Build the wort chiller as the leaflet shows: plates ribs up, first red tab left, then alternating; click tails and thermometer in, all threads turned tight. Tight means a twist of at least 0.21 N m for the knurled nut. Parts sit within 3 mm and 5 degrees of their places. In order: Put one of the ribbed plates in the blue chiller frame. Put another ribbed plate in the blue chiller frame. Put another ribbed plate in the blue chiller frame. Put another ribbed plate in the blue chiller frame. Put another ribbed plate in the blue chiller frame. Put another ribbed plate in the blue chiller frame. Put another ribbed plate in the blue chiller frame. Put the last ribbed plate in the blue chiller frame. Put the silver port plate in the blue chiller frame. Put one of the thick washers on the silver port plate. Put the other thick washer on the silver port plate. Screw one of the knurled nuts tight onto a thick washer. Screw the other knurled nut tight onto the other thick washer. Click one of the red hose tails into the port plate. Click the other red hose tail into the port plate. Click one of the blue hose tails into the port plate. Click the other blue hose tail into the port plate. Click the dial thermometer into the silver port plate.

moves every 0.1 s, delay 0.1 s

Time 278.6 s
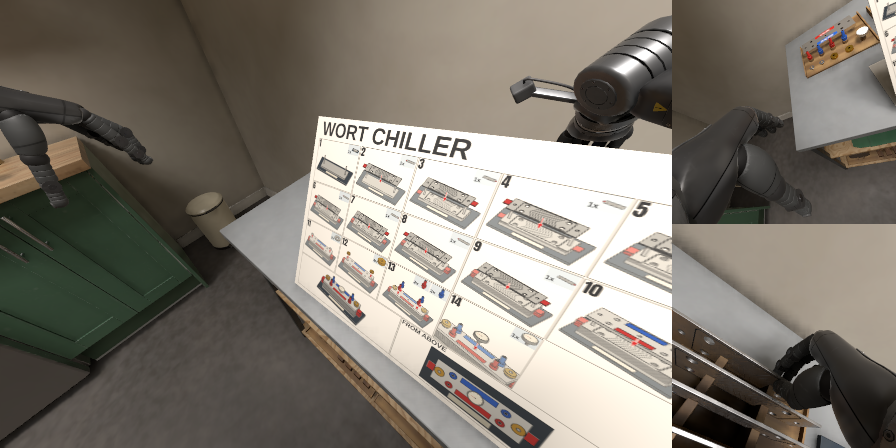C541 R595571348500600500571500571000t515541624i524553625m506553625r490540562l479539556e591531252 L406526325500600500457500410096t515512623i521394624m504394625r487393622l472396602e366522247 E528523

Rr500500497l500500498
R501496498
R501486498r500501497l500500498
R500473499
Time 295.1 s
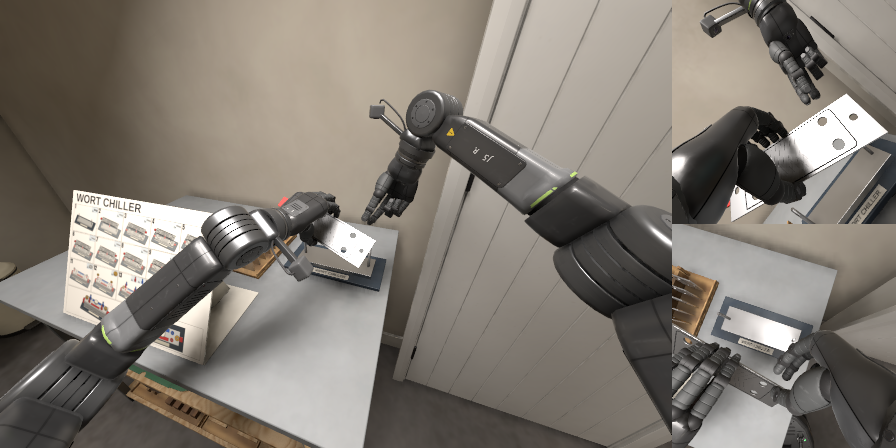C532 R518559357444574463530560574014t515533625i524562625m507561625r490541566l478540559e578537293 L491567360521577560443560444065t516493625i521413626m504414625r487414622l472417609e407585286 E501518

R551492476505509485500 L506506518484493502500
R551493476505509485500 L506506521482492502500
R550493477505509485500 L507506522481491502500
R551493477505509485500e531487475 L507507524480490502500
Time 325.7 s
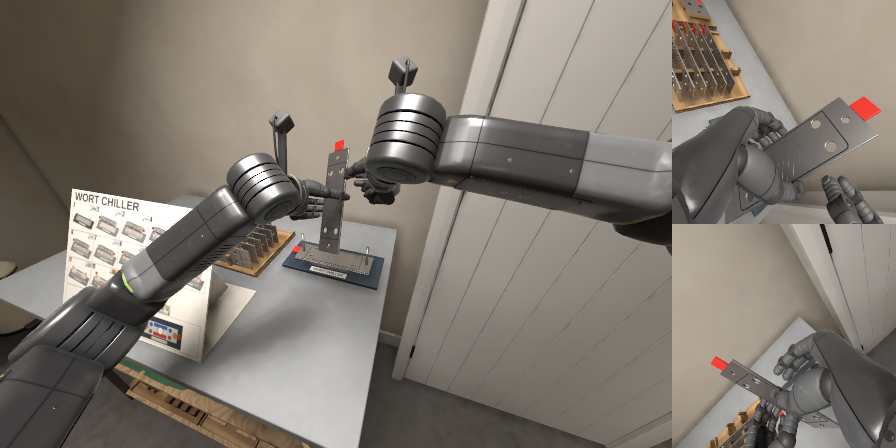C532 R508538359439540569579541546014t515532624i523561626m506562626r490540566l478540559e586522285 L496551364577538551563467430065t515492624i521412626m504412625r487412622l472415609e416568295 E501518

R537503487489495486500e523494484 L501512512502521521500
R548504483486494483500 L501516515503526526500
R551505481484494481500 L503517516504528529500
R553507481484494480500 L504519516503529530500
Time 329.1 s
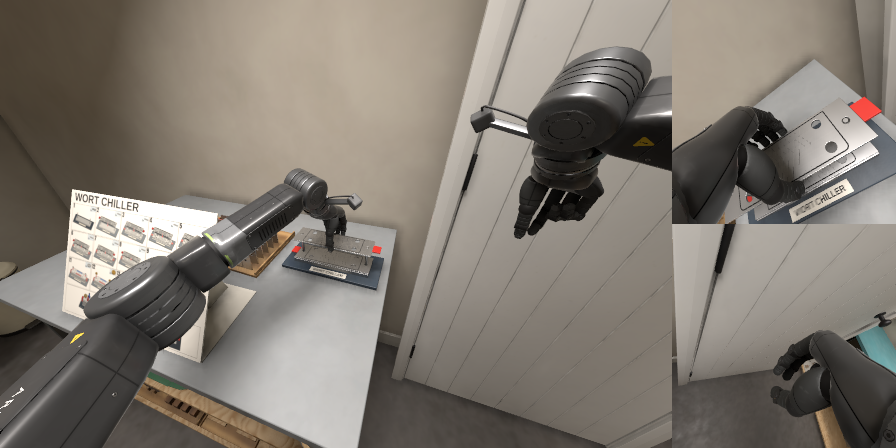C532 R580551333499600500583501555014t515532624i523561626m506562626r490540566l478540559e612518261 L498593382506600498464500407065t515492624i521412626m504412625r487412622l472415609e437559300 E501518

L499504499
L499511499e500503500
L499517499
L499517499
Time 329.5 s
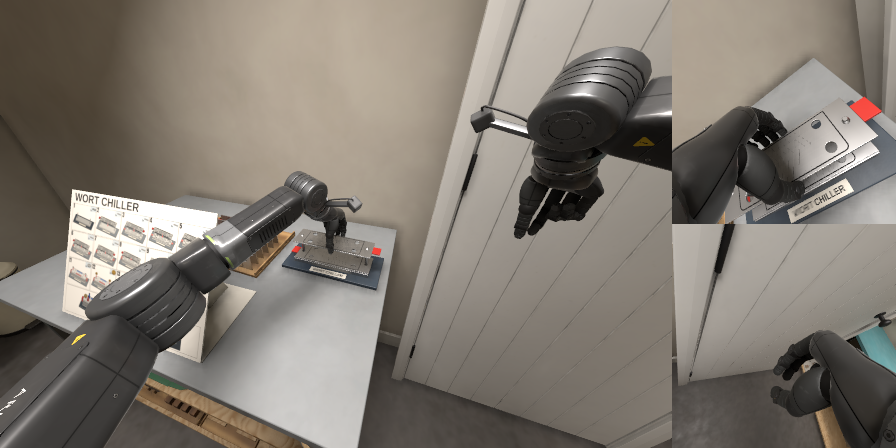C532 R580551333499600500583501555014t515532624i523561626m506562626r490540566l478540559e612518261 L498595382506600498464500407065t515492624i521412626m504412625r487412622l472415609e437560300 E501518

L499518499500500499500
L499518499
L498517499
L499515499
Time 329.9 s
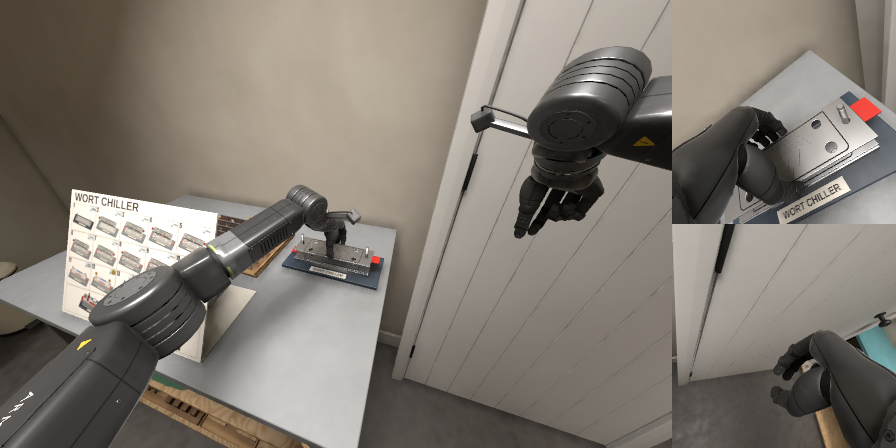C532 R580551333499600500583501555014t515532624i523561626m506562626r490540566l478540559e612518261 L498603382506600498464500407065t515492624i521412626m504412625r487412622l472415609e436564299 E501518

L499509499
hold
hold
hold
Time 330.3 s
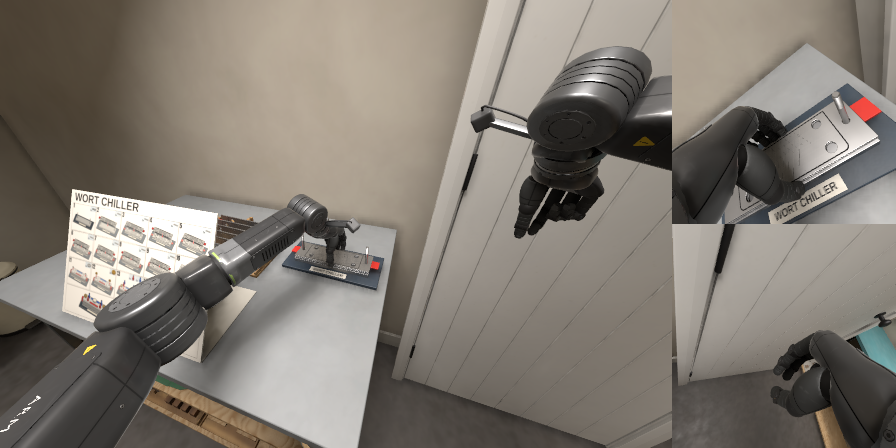C532 R580551333499600500583501555014t515532624i523561626m506562626r490540566l478540559e612518261 L498607382506600498464500407066t515493624i521412626m504412625r487412622l472415609e436566299 E501518

Lt500486499i500507500m501505500r500502500
Lt500495500i500502500m500502500r500501500
Lt500501500i500499500m500499500r500499500
Lt500501500i500499500m500499500r500498500l500498500
Lt500501500i500498500m500498500r500498500l500497500
Lt500502500i500497500m500497500r500497500l501499500
Lt500507500i500494500m500494500r500494500l501496499
Lt500509500i500493500m500494500r500493500l500493498
Lt500506500i500497500l500493498
Ll499494498
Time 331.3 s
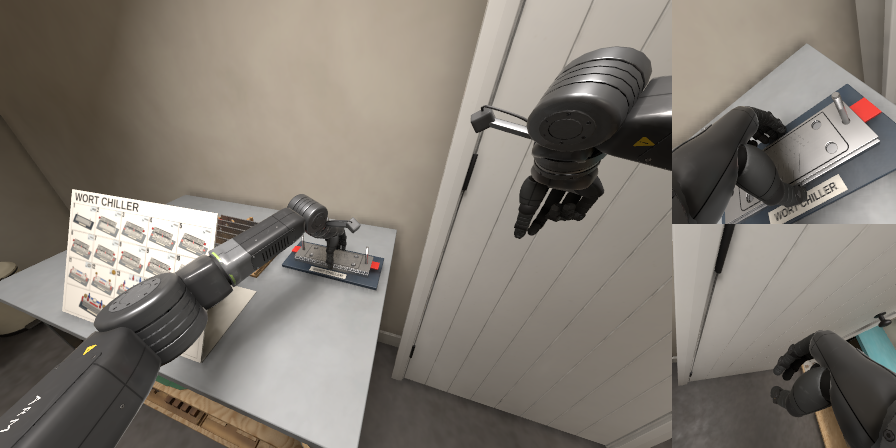C532 R580551333499600500583501555014t515532624i523561626m506562626r490540566l478540559e612518261 L498607382506600498464500407081t515501624i521404626m504405625r487405622l473409608e436566299 E501518

hold
hold
L499497498
L499487498
L499474499
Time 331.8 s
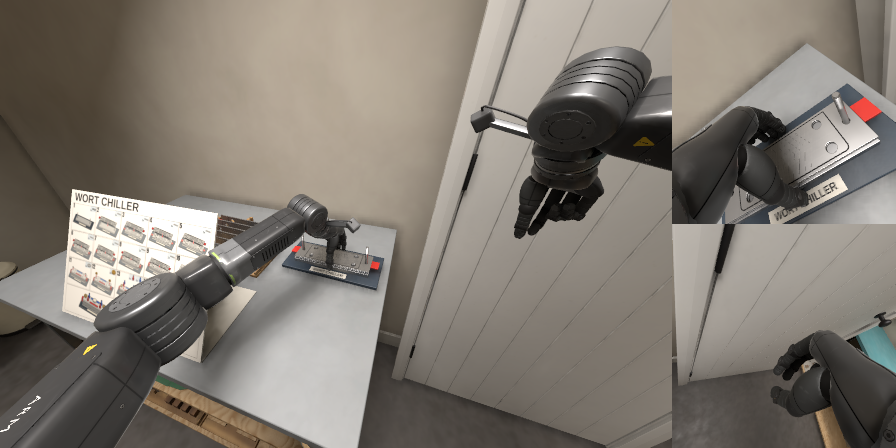C532 R580551333499600500583501555014t515532624i523561626m506562626r490540566l478540559e612518261 L498607382506600498464500407084t515503624i521404626m504404625r487403622l472403606e436566299 E501518

L499457499
L499447498
L498440494502501500500e499469500
L495442488506503500500e486473499
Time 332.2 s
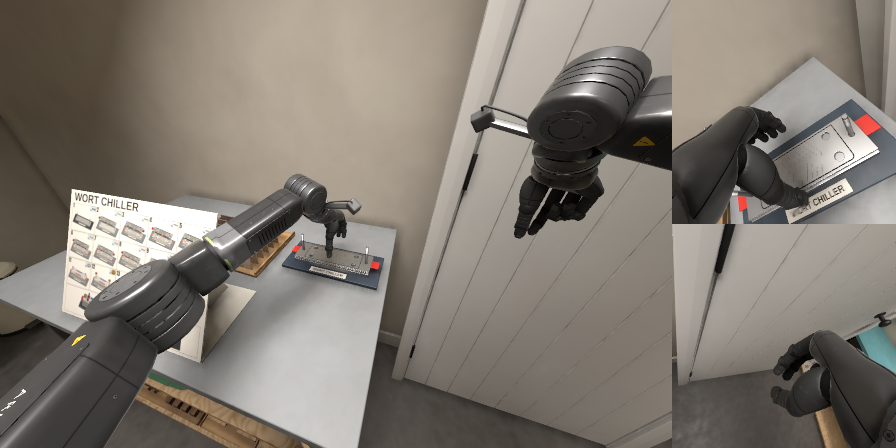C532 R580551333499600500583500555014t515532624i523561626m506562626r490540566l478540559e612518261 L498592382507600498464501407084t515503624i521404626m504404625r487403622l472403606e436559300 E501518

L490445477512505499500
L487452468516507499500
L484453461519508498500
L484451458520509498500
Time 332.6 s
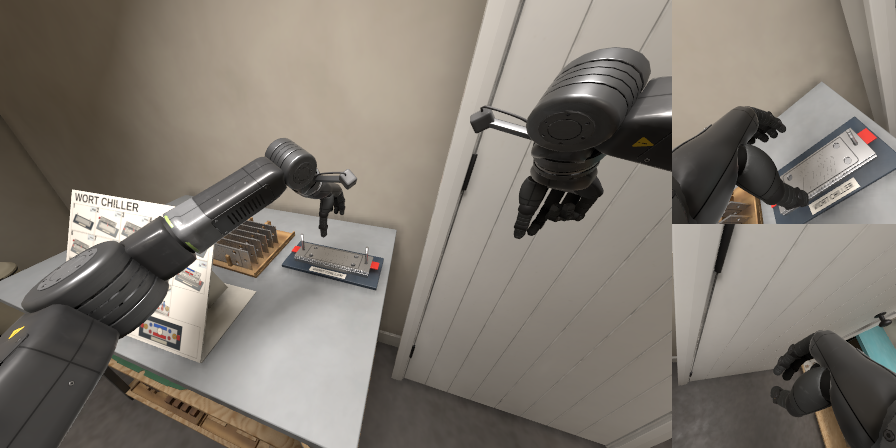C532 R580551333499600500583501555014t515532624i523561626m506562626r490540566l478540559e612518261 L495571375507599512459514410084t515503624i521404626m504404625r487403622l472403606e424552298 E501518

L484451457521510498500
L485451458521510498500
L484451459521510498500e463493480
L483451459521509498500e464492478
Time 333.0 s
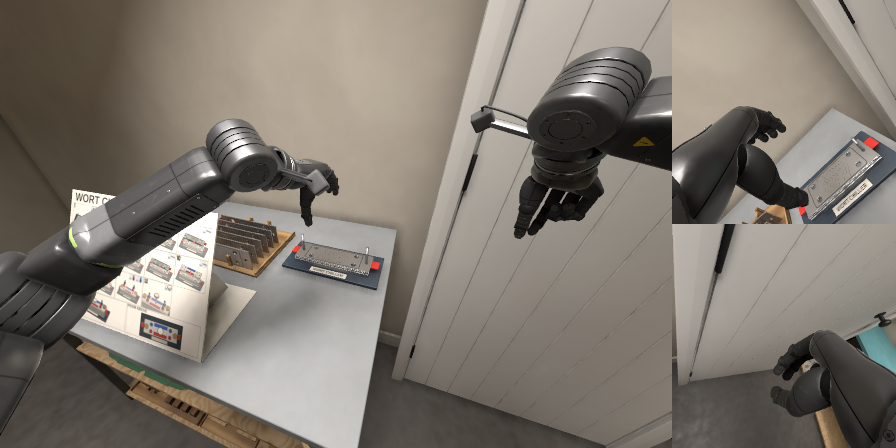C532 R580551333499600500583501555014t515532624i523561626m506562626r490540566l478540559e612518262 L489551359513591539449540424084t515503624i521404626m504404625r487403622l472403606e405551291 E501518

L483452459521509499500
L484454460521509499500
L488461467517508499500
L491472476512506499500
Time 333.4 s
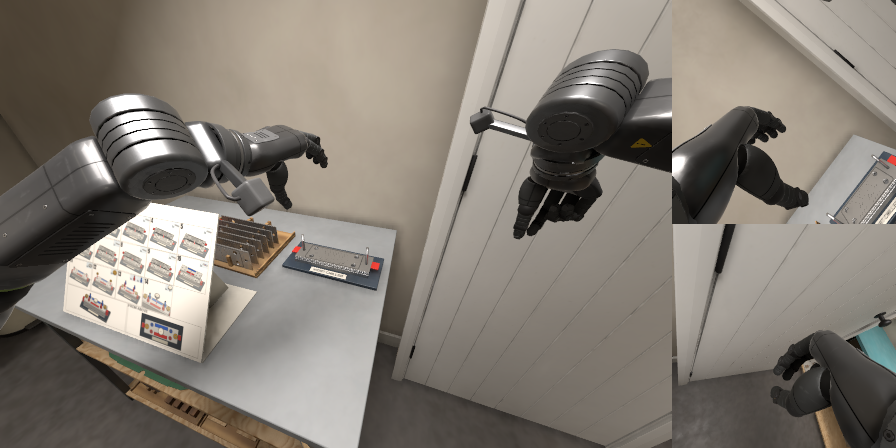C532 R580551333499600500583501555014t515532624i523561626m506562626r490540566l478540559e612518262 L483532344521575563441561446084t515503624i521404626m504404625r487403622l472403606e392548283 E501518

L495484487507504499500
hold
hold
hold
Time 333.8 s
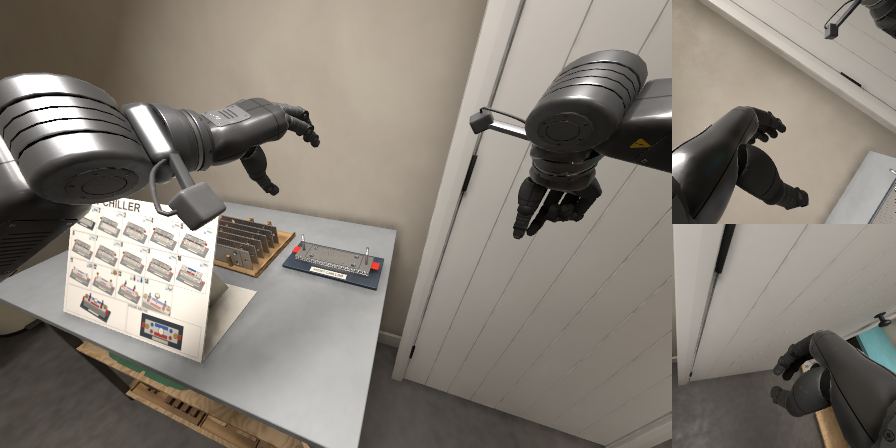C532 R580551334500600500583500555014t515532624i523561626m506562626r490540566l478540559e612518262 L481524338525567570439567458084t515503624i521404626m504404625r487403622l472403606e388548279 E501518

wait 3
L500499499
hold
hold
B500501503
B503505514
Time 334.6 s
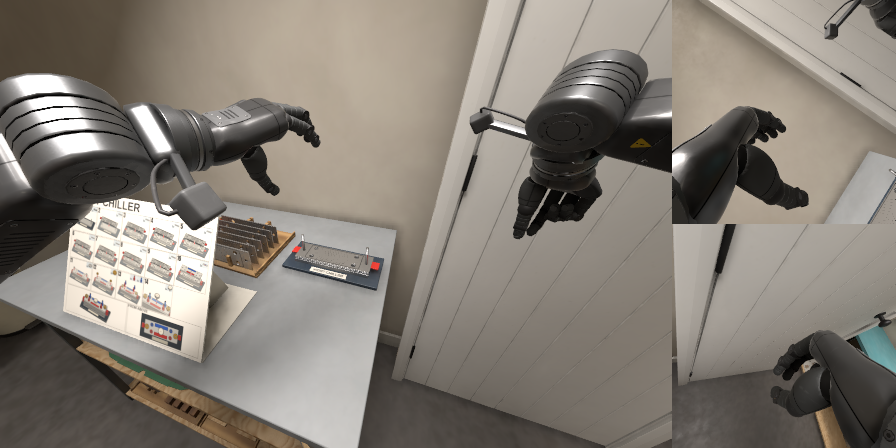C532 R580551334500600500583500555014t515532624i523561626m506562626r490540566l478540559e612518262 L481524338526567570439567458084t515503624i521404626m504404625r487403622l472403606e388548279 E501518

B506511531
B509518549
B510522561
B511525568
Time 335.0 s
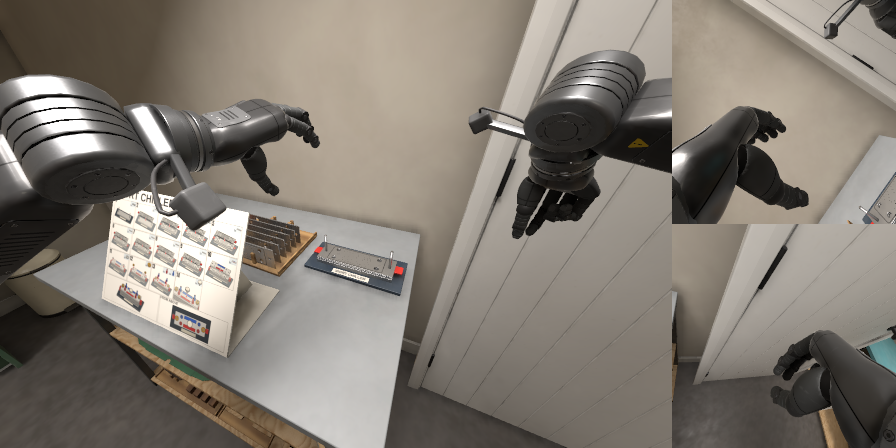C532 R579552334499600500583501555014t515532624i523561626m506562626r490540566l478540559e613518259 L481524339525567570439567457084t515503624i521404626m504404625r487403622l472403606e390548281 E501518

B511525568
L502497496500500500500 B510522561
B508517548
B505511531
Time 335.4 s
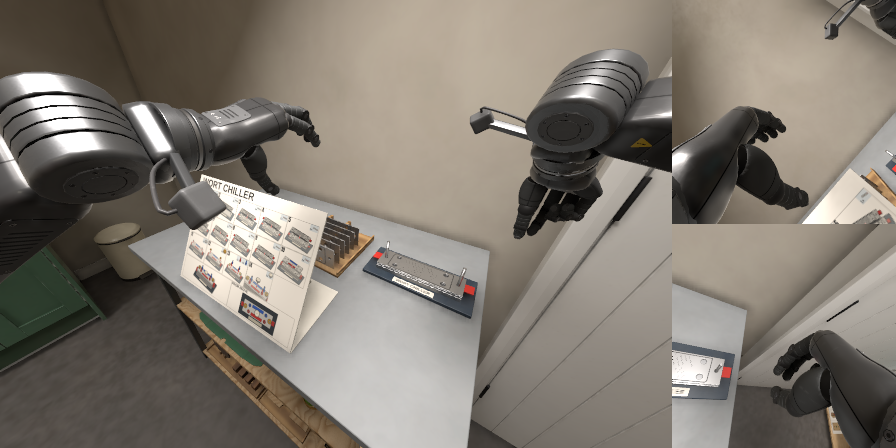C532 R580551333500600500583500555014t515532624i523561626m506562626r490540566l478540559e615518259 L481524338526567569440567457084t515503624i521404626m504404625r487403622l472403606e391548280 E501518

B503505515
B504504514
L503499499 B508508528
B513513546
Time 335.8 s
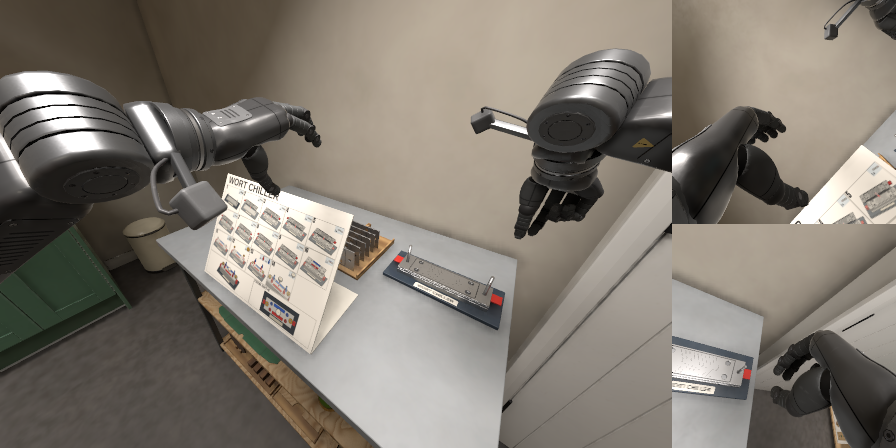C531 R580551333499600500583501555014t515532624i523561626m506562626r490540566l478540559e612518261 L481524338525567570439567458084t515503624i521404626m504404625r487403622l472403606e389548280 E501518

B517517560
B519520566
B519521568
B517518561
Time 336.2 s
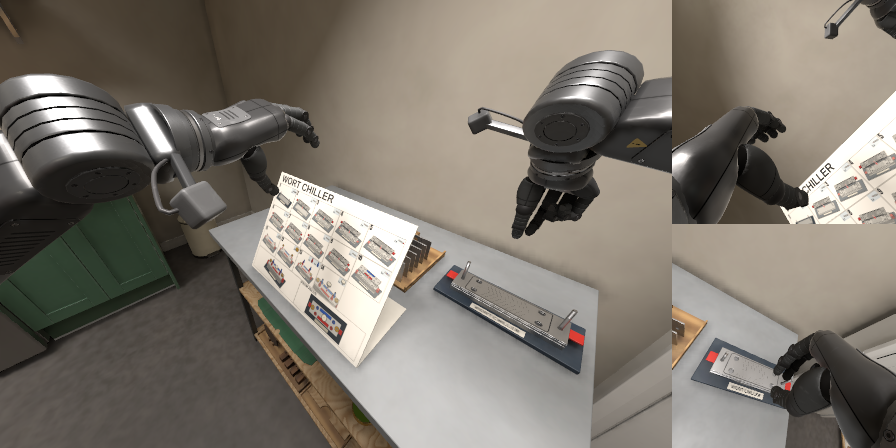C532 R580552334500600500583501555014t515532624i523561626m506562626r490540566l478540559e614518258 L481524338525568569439567457084t515503624i521404626m504404625r487403622l472403606e391548280 E501518

B513514549
B508509531
B503504514
hold
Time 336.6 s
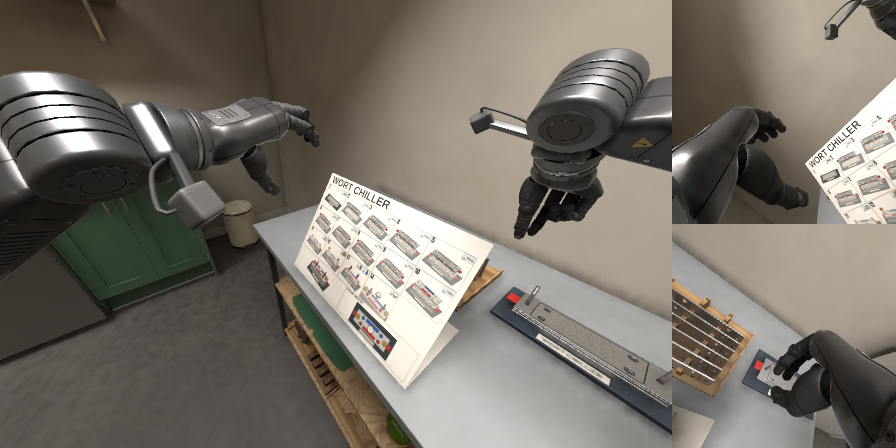C532 R580551333500600500583500555014t515532624i523561626m506562626r490540566l478540559e613518260 L481524338526567569440567457084t515503624i521404626m504404625r487403622l472403606e389548279 E501518

hold
hold
hold
hold
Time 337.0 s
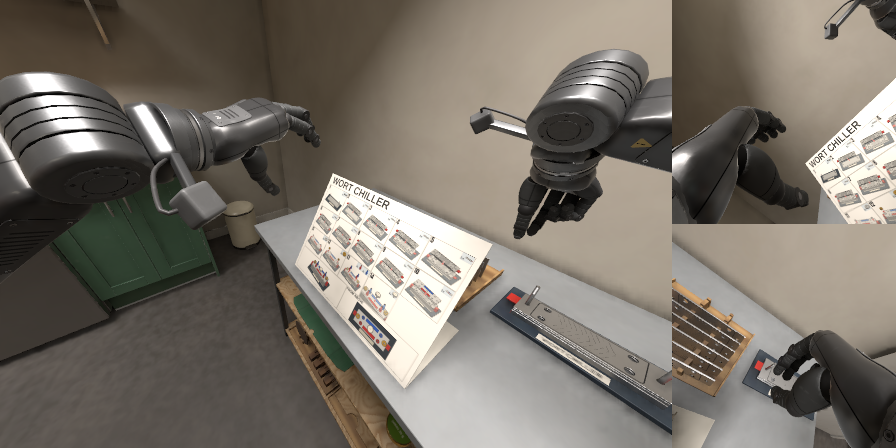C532 R580551334499600500583501555014t515532624i523561626m506562626r490540566l478540559e612518262 L481524338525567569439567457084t515503624i521404626m504404625r487403622l472403606e388548279 E501518

hold
hold
R500500500
R502505509
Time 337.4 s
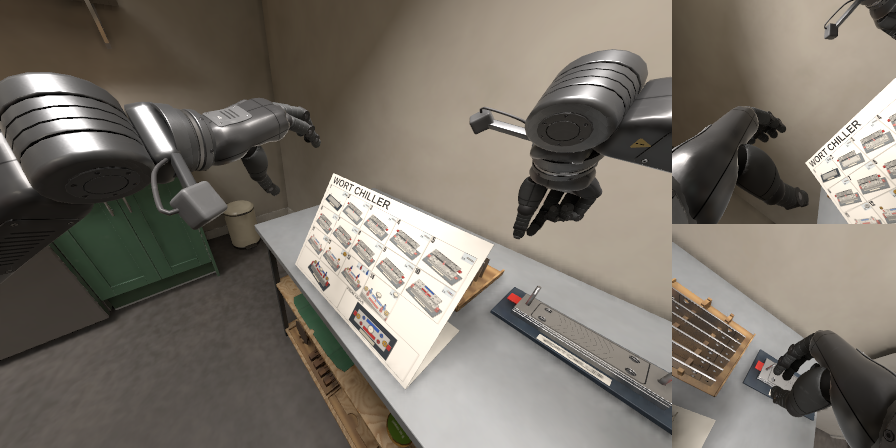C532 R580551334500600500583500555014t515532624i523561626m506562626r490540566l478540559e612518262 L481524338525567569439567457084t515503624i521404626m504404625r487403622l472403606e388548279 E501518

R504511520
R507518533
R510524543
R511527548
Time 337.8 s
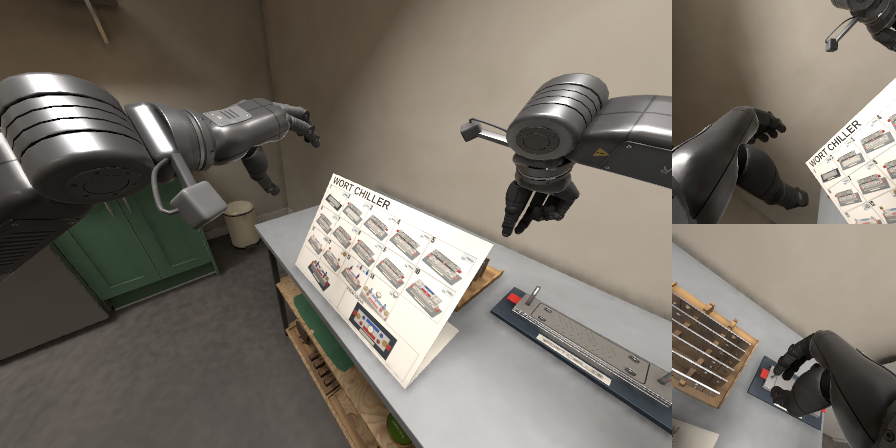C532 R582557343499600499583501555014t515532624i523561626m506562626r490540566l478540559e610520266 L481524338525567569439567457084t515503624i521404626m504404625r487403622l472403606e388548279 E501518

R511528549 L500499499
R511527549
R511527549
R511527549
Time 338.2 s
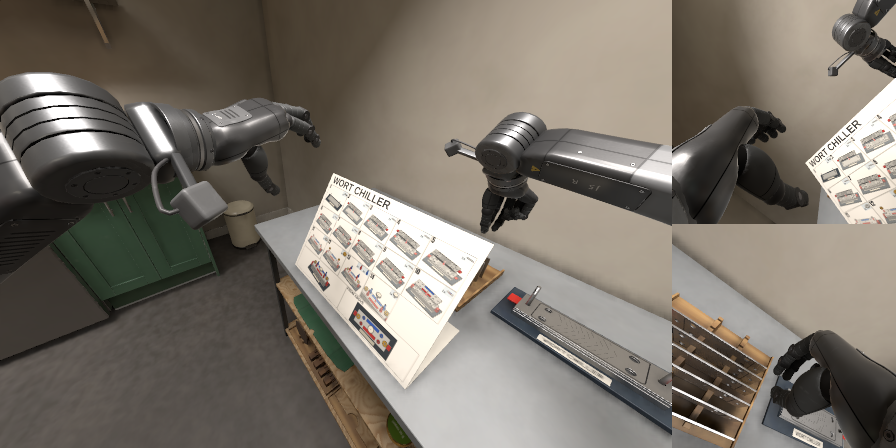C532 R587569363499600499583501555014t515532624i523561626m506562626r490540566l478540559e602526277 L481524338525567569439567457084t515503624i521404626m504404625r487403622l472403606e388548279 E501518

R510529547
R508534537
R505539525
R503537512
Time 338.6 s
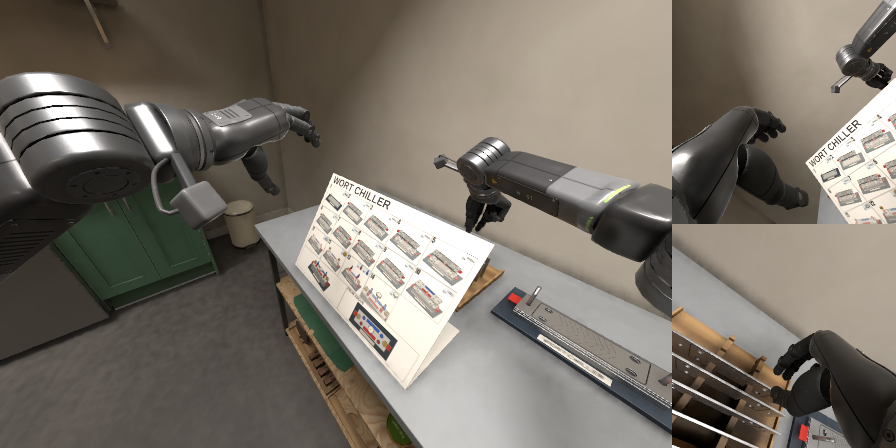C532 R590582380499600499583501555014t515532624i523561626m506562626r490540566l478540559e590534288 L481524338525567569439567457084t515503624i521404626m504404625r487403622l472403606e388548279 E501518

R501529503
R500516499
hold
hold
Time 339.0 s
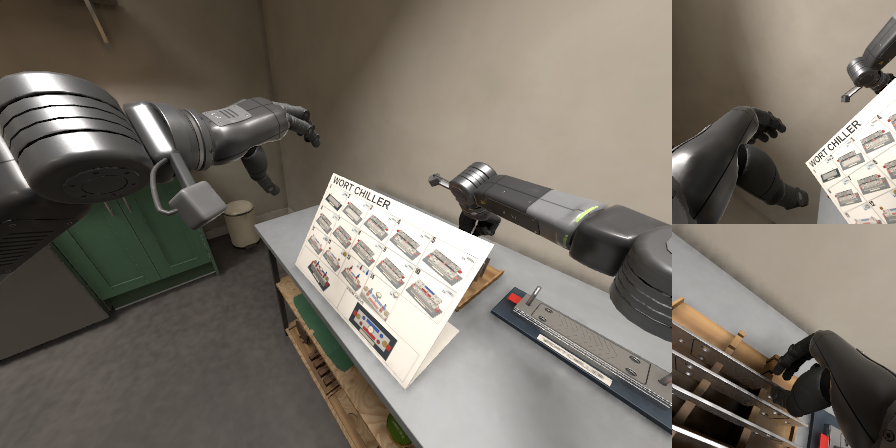C532 R591592383500600500583500555014t515532624i523561626m506562626r490540566l478540559e588541290 L481524338525567569439567457084t515503624i521404626m504404625r487403622l472403606e388548279 E501518

hold
R500499499
R500500499
R500505499
R499511498
R500514498
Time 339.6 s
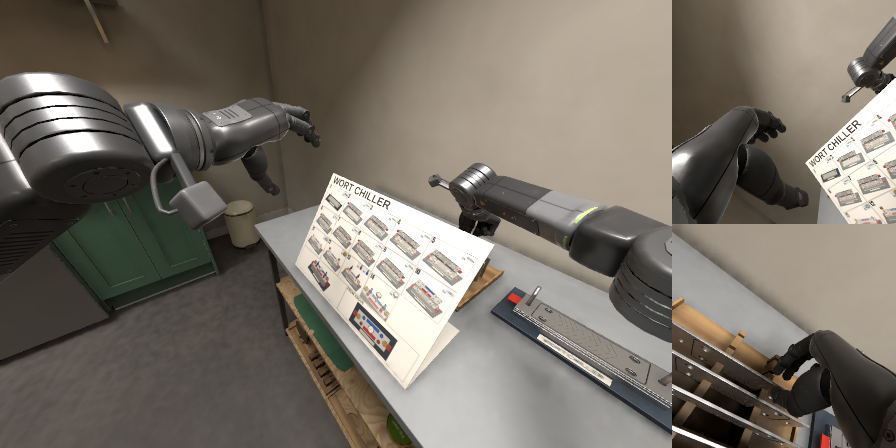C532 R591593383500600500583500555014t515532624i523561626m506562626r490540566l478540559e588541290 L481524338525567569439567457084t515503624i521404626m504404625r487403622l472403606e388548279 E501518

R500513498
R500507499
hold
Rt500499501
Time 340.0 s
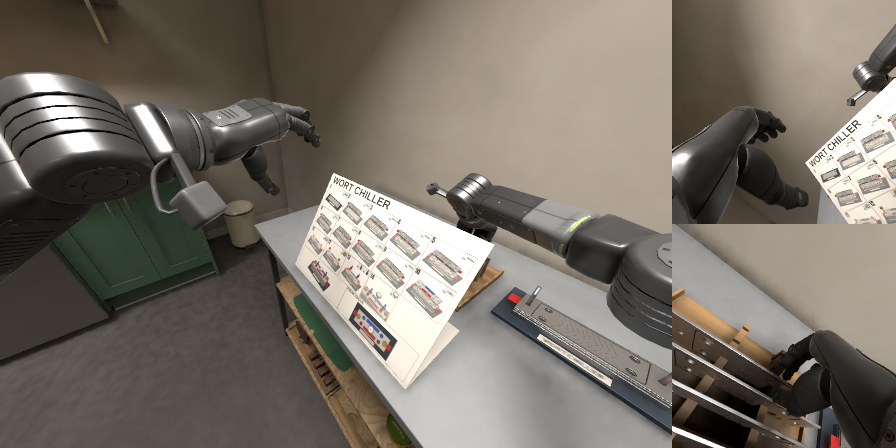C532 R591599382500600500583500555013t515533624i523561626m506562626r490540566l478540559e589544290 L481524338525567569439567457084t515503624i521404626m504404625r487403622l472403606e388548279 E501518

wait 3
Rt500498500
R501499499
hold
hold
R500498498
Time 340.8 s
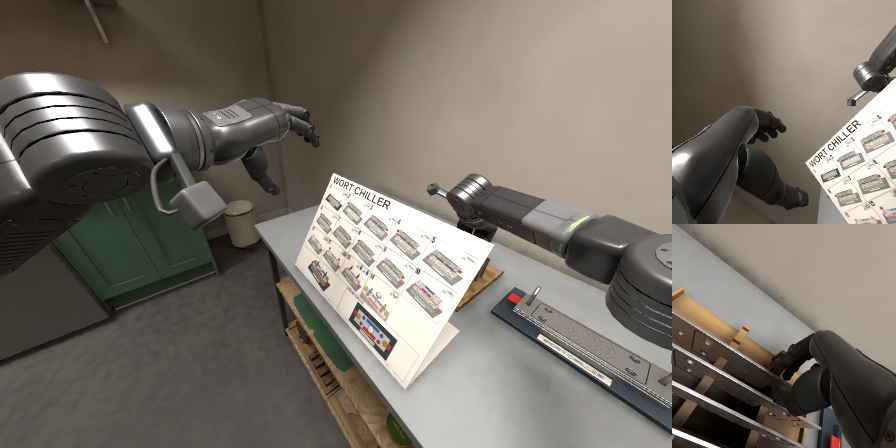C532 R591599383500600500583500555014t515532624i523561626m506562626r490540566l478540559e589544291 L481524338525567569439567457084t515503624i521404626m504404625r487403622l472403606e388548279 E501518

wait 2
Rt500505500i501494499m500494499
Rm500494500
Rt500505500i500494500m500495500
Rt500505500i500496500m500495500
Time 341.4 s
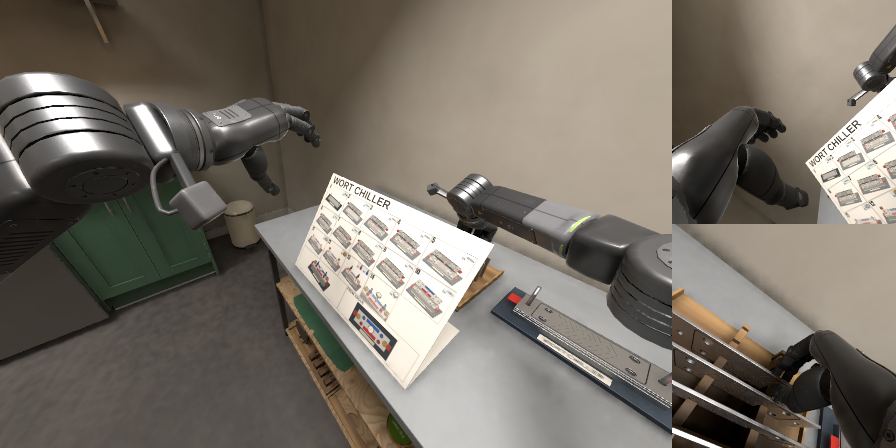C532 R591599382500600500583500555005t515536624i524556625m506557625r490540566l478540559e589544291 L481524338525567569439567457084t515503624i521404626m504404625r487403622l472403606e388548279 E501518

Rt500504500i500495500m500494500
Rt501507497i499496498m500497498
Rt503525489i496488495m499490494r500500498l501500498
Rt505539477i495482490m498483488r500500497
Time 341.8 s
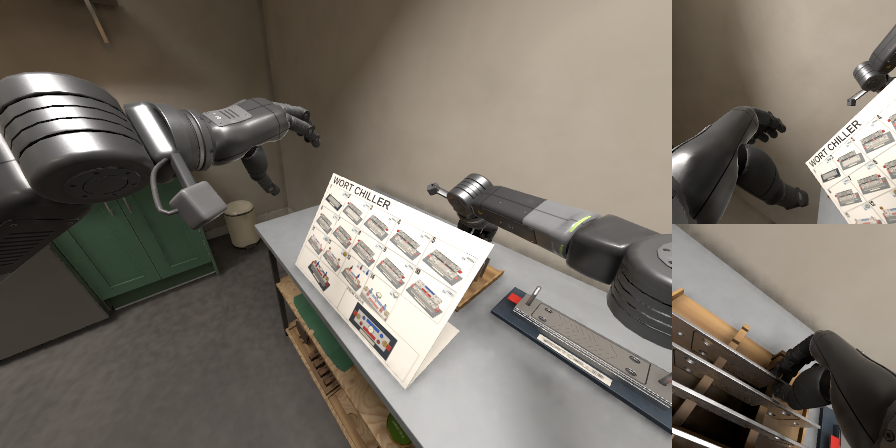C532 R591599382500600500583500555000t515538624i524553625m507553625r490540566l478540559e589544291 L481524338525567569439567457084t515503624i521404626m504404625r487403622l472403606e388548279 E501518

Rt506542473i495478488m498480487l501500497
Rt507541474i495477488r500500497
Rm498480487r500500497l500500498
Rl500500498
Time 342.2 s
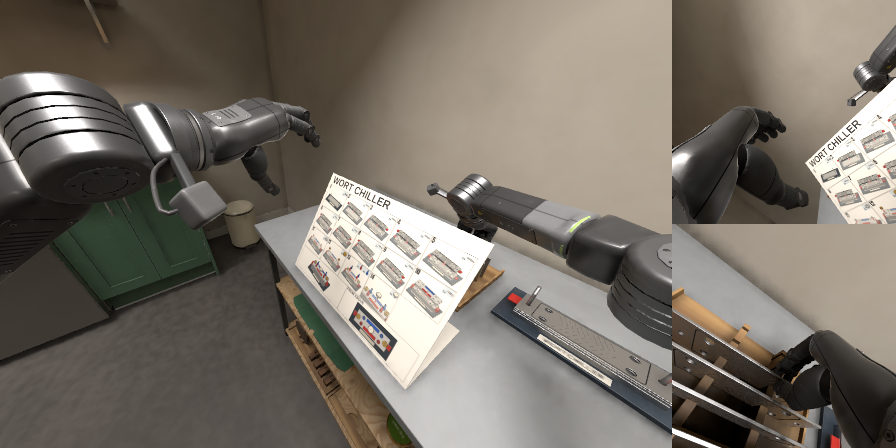C532 R591599382500600500583500555000t515540623i523553625m506553625r490540562l479540556e589544290 L481524338525567569439567457084t515503624i521404626m504404625r487403622l472403606e388548279 E501518

Ri494478488r500500497l500501498
R499497499
R499487499r500501497l500501498
R499475499
R499458498
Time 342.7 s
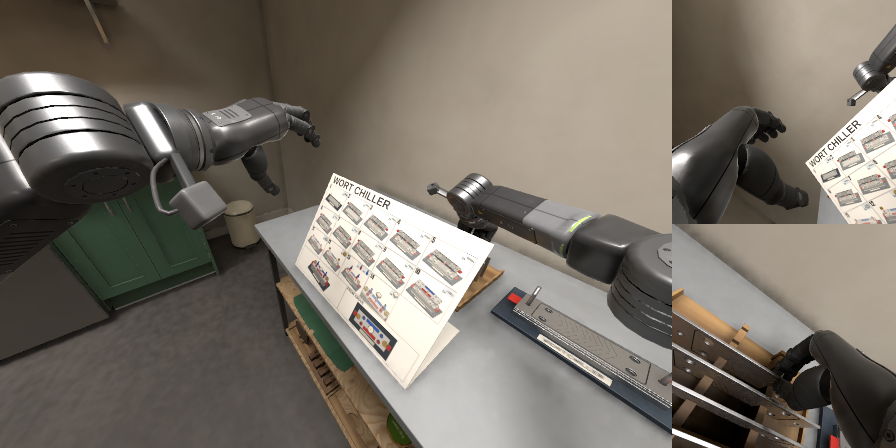C532 R591597382500600500583500555000t515540623i524553625m506553625r490541558l479541553e589543290 L481524338525567569439567457084t515503624i521404626m504404625r487403622l472403606e388548279 E501518

R499447498r500501499l500501498
R499440498
R499441499
R498442498m498480488r499501499
